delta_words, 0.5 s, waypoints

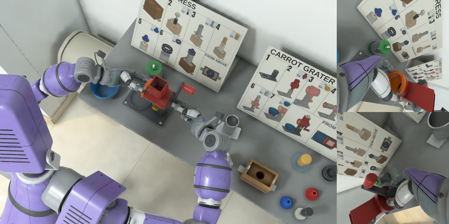R 12 1206 468, -85 0 53, 28 85 45, 22, tips 15 27 124, 24 64 125, 6 66 125, -10 43 56. L -93 1205 533, 85 0 -53, -35 -75 -56, 67, tips 15 -6 124, 24 -88 126, 7 -88 125, -10 -43 55. Base. Camera 1369, -1 94 34, 100 1 0

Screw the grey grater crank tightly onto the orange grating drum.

R left 2 away 1 tipnear 51 tipleft 31 close 15t502523493i498489497m500489496r500499500 L down 2 near 1 tipaway 36 tipright 22 close 15t501474498i498511500m500512499r500500500
